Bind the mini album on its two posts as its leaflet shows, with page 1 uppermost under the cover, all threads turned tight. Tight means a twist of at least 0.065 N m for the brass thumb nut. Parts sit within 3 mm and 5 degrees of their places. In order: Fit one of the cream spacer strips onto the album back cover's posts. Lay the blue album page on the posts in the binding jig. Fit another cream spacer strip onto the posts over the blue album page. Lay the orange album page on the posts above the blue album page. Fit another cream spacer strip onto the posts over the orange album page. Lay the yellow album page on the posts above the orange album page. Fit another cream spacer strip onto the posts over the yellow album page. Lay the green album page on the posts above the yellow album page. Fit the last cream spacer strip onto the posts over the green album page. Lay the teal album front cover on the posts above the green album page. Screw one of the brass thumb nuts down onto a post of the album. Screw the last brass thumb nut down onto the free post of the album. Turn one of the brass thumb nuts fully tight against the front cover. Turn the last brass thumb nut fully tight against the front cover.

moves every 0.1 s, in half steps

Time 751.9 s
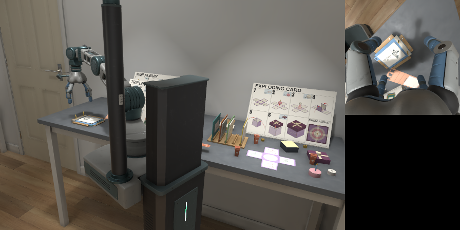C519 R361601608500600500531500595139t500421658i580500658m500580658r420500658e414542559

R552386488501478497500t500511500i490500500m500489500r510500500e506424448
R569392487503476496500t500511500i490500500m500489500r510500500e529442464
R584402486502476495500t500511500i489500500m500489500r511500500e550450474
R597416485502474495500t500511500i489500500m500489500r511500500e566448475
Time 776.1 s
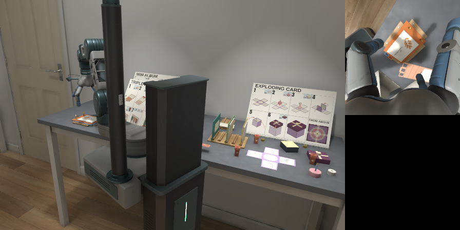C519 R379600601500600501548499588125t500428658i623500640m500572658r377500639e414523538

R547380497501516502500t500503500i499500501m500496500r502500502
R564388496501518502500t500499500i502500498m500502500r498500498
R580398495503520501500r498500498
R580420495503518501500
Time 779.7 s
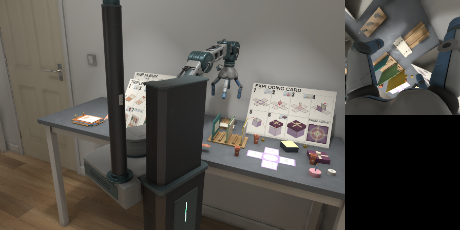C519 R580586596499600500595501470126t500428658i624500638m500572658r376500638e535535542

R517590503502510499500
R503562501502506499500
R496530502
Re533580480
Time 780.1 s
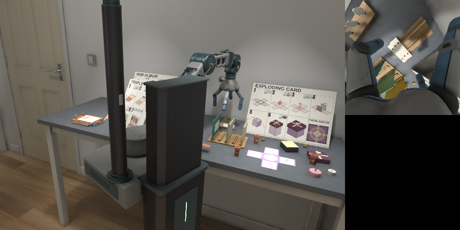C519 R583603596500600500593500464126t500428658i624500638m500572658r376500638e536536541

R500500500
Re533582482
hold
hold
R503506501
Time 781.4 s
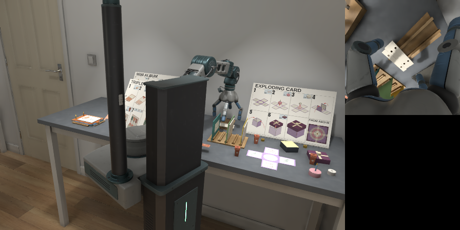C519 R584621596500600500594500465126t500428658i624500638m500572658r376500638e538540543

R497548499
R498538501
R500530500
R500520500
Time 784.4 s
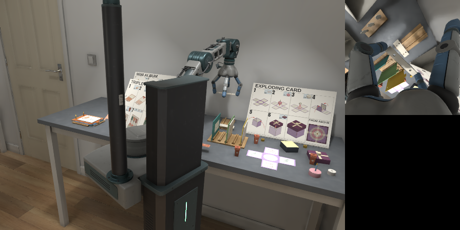C519 R578581596500600501596501473108t500438658i620500641m500564658r380500642e534535542

R426410502501486502500
R403412502504484503500
R391428504504482503500
R382446504505480502500
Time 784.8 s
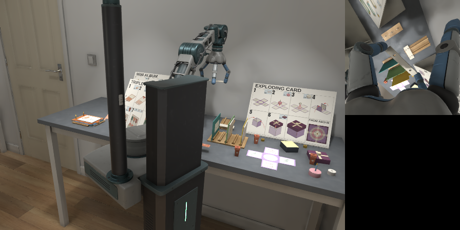C519 R557564598498600504599502485108t500438658i620500641m500564658r380500642e523525540

R376460504506480504500
R373470503506480504500
R369478505506478504500
R368488506505476502500e451482472
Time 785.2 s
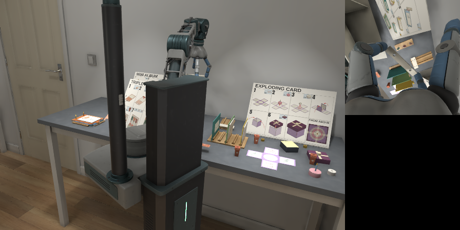C519 R530558599496599509600504501108t500438658i620500641m500564658r380500642e508517532

R369494505505478502500
R371498504505478502500
R368500506505476502500
R368504506504474500500
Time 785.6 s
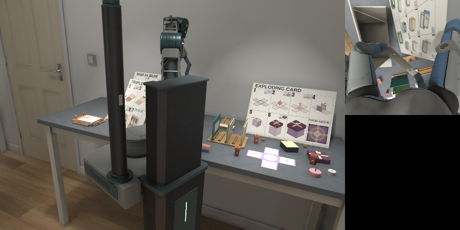C519 R502558601494599512598504518108t500438658i620500641m500564658r380500642e499515528

R368504506504474500500
R368506508504476498500
R368506508502476499500
R368506508502474499500
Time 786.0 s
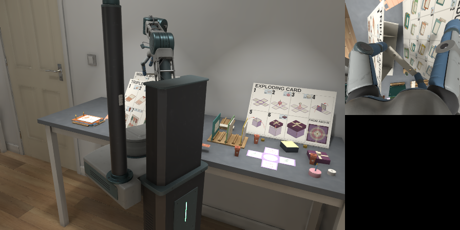C519 R477560602493599513594502534108t500438658i620500641m500564658r380500642e489515530

R368504508501474497500
R368502506501474497500
R368502506501474497500
R369502505500476496500
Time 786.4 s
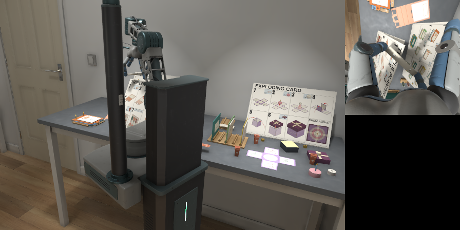C519 R446561604493599512585500553108t500438658i620500641m500564658r380500642e476514535

R369502505500476496500
R367504504497476495500
R370506502497476495500
R371512500497478495500
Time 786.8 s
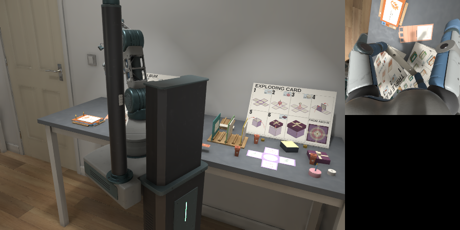C519 R418562605495599509574498567108t500438658i620500641m500564658r380500642e454513537

R375518503498478496500
R376526504497478495500e397518516
R374536505496478495500e394528520
R376548500496480495500e404538526
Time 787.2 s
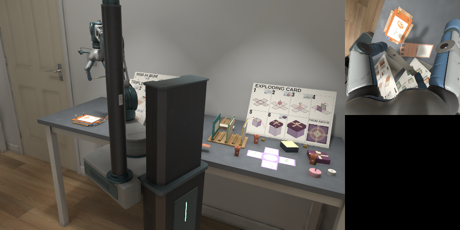C519 R392569606497600505562498578108t500438658i620500641m500564658r380500642e432517541

R384562503496480497500e415546530
R396576506496482497500e423552528
R404588504496482497500e417560517
R423596501499484498500
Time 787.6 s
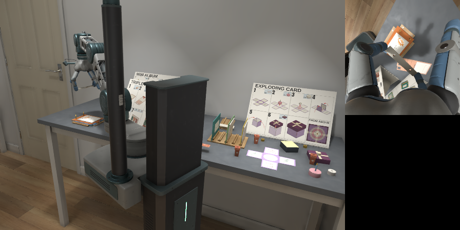C519 R371586607500600501551500586108t500438658i620500641m500564658r380500642e413529547

R441598502500486500500
R460602504500488500500
R470614503500488500500e432572479
R478610500500490500500
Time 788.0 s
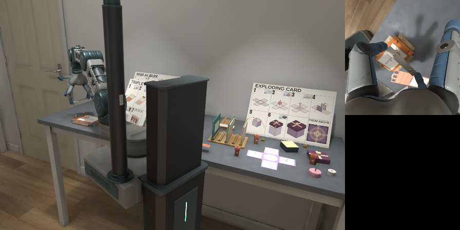C519 R363604608500600500545500590108t500438658i620500641m500564658r380500642e404538549

R488600494500492500500
R500564500
R507522505
hold
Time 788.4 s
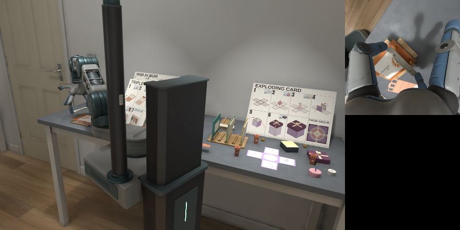C519 R362618608500600499541501591108t500438658i620500642m500564658r380500642e399545547

hold
hold
hold
hold
hold
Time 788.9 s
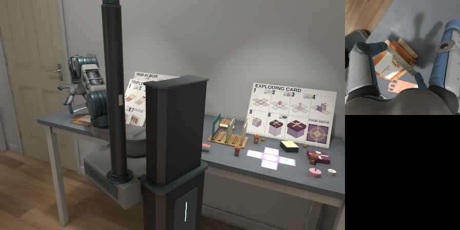C519 R361618607500600500541500591108t500438658i620500642m500564658r380500642e399545546

R495508503500492500500
R490514503500488500500
R492518502500490500500
R496516502
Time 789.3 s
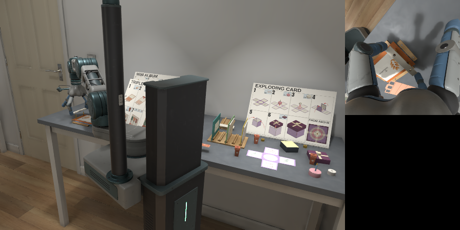C519 R360621607500600500536500593108t500438658i620500642m500564658r380500642e398547547

R501514502
R501514502
R500512500
R500514500
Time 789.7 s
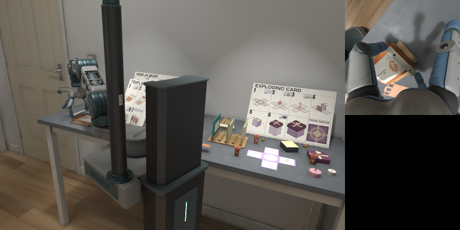C519 R360624608500600500535500594108t500438658i620500642m500564658r380500642e398548548

R500518500
R502522499
R502524499
R500522500
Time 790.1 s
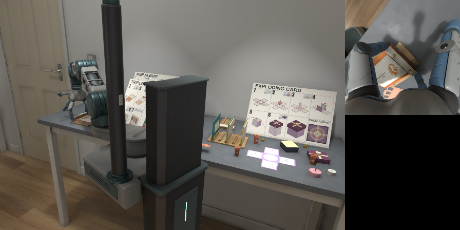C519 R360628608500600500535500594108t500438658i620500642m500564658r380500642e398549548

R500514500m500499500
Rt500499500m500501500
R500500500t500496500m500504500
Rt500494500m500505500
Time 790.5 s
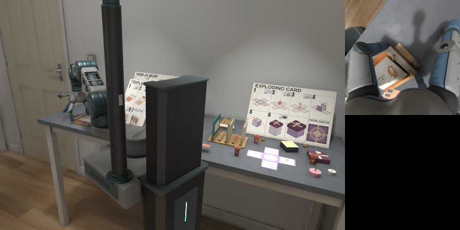C519 R360630608500600500535500594110t500436658i620500642m500566658r380500642e398550548

Rt500488500i502500498m500510500r498500498
hold
Ri503500497r497500497
R500498500
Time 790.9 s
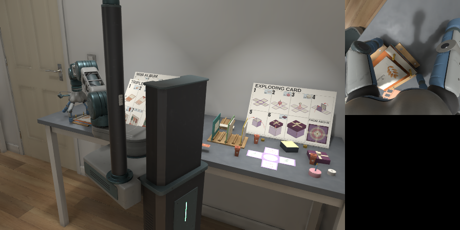C519 R360630608500600500535500594131t500425658i622500640m500575658r378500640e398550548

R500488500
R500474500i501500499r499500499
R500454500
R500440500
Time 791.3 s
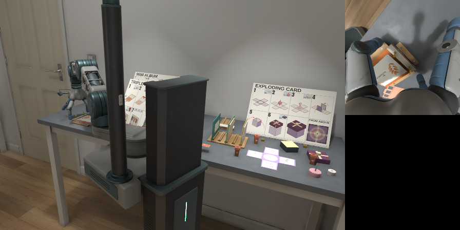C519 R360625608500600500535500594132t500424658i624500639m500575658r376500638e398548548

R500436500
R500444500
R500466500
hold
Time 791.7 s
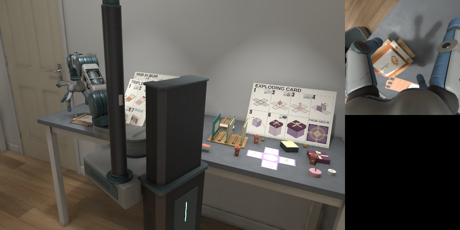C519 R360614608500600500535500594132t500424658i624500638m500575658r376500638e399545547

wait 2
Rt500499500i499500501m500501500r501500501
Rt500495500i492500506m500506500r508500506
Rt500488500i481500513m500512500r519500513
Rt500486500i474500516m500515499r526500516
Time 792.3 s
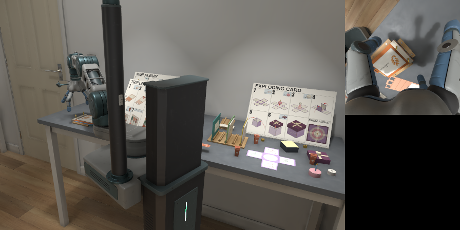C519 R360614608500600500535500594143t500418658i616500645m500581658r384500645e399545548

Rt500488499i478500513m500512499r523500513
hold
Rm500503500
Ri497500501
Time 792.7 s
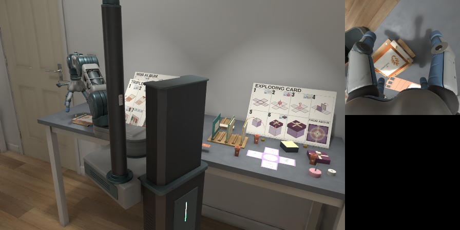C519 R360614608500600500535500594160t500407657i595500657m500593657r405500657e399545548

hold
R509490496500498500500t500513500i487500500m500487500r512500500
R524472491500496500500i488500500m500488500r512500500
R550458480500492500500t500512500i489500500m500489500r511500500
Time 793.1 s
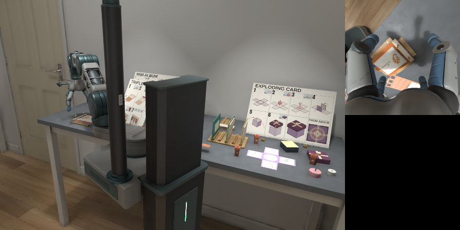C519 R362611607500600500534500594148t500417658i585500658m500584658r415500658e400542546

R580452468500486500500t500512500i490500500m500489500r511500500
R601450456500482500500t500512500i489500500m500489500r511500500e549426432
R609452450499478498500t500512500i489500500m500489500r511500500
R609458445499476498500t500512500i490500500m500489500r511500500
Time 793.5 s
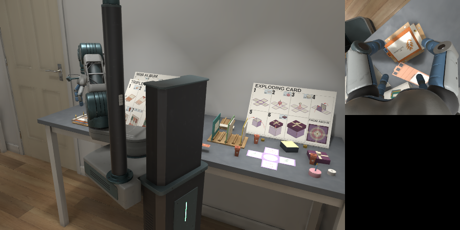C519 R381601598499600501522500598121t500431657i572500658m500572658r428500658e410527533

R609464445499476498500t500512500i490500500m500489500r511500500
R610464443499474498500t500512500i489500500m500489500r511500500
R608466439499472498500t500512500i489500500m500489500r511500500
R607468435498470496500t500512500i489500500m500489500r511500500
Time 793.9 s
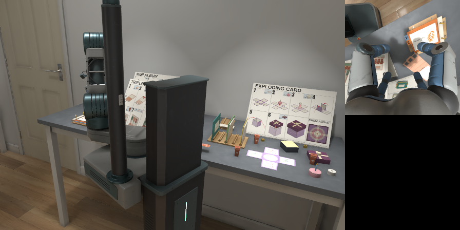C519 R401595588499600501505499600097t500445658i562500658m500561658r439500658e421515516

R606470434496470497500t500512500i489500500m500488500r511500500
R605470432496468497500t500512500i488500500m500488500r512500500
R606472429497466499500t500512500i487500500m500488500r512500500
R605474427499466498500t500512500i487500500m500487500r513500500
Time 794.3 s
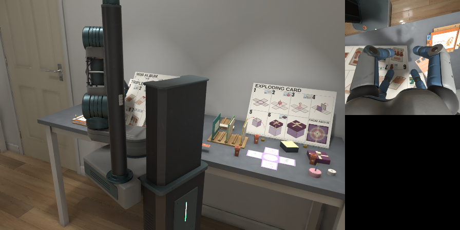C519 R423588573499600501483499598068t500460658i549500658m500547658r452500658e428510499

R603474428499466498500t500512500i486500500m500487500r513500500
R603474428498466496500t500513500i486500500m500487500r513500500
R604476430498464496500t500506499i486500499m500487499r513500499
R606478429498464496500t500505499i487500499m500488499r513500499
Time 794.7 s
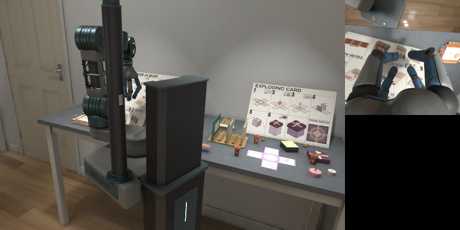C519 R447582555500600502455498589035t500476658i530500658m500530658r469500658e426510486

R607478433499462498500i497500499m500497499r503500499
R608480435499462498500t500502500i496500500m500496500r504500500e476502509
R612482437498462496500i497500499m500498499r502500499e485498529
R615482438500462496500i497500499e498498546
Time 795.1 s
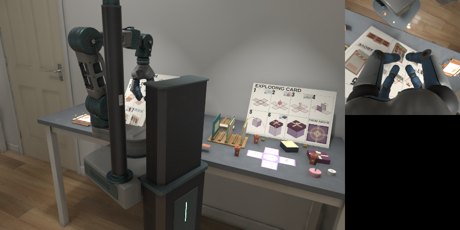C519 R470578541500600502432498574026t500478657i523500657m500524657r476500657e420511487

R619482447500464496500m500499500r501500500e513496560
R622482453500464496500i499500500m500499500r501500500
R621484457502462495500i500500501m500501500r499500500
R625486464502462495500t500501500i499500500m500499500r501500500e572494581
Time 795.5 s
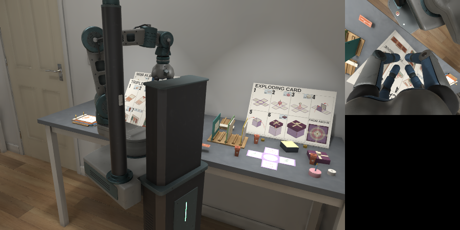C519 R494575530501600504415499553025t500479657i522500657m500523657r477500657e427510501

R627488470502464495500e591496583
R629488482502464495500e609498565
R627490488504464494500i499500500
R626492495504466494500i498500500
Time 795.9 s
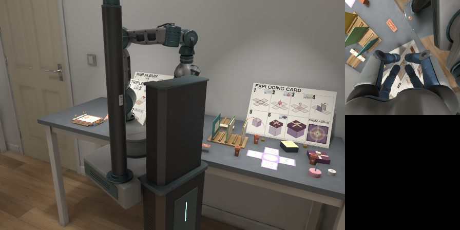C519 R521573525503600506404501528023t500479657i521500657m500522657r478500657e449510515

R628496503505466496500t500501500i499500500m500499500r501500500
R630498511505468496500t500499501i501500501m500500501r501500501
R628502516505470493500
R626504522505470493500t500499500
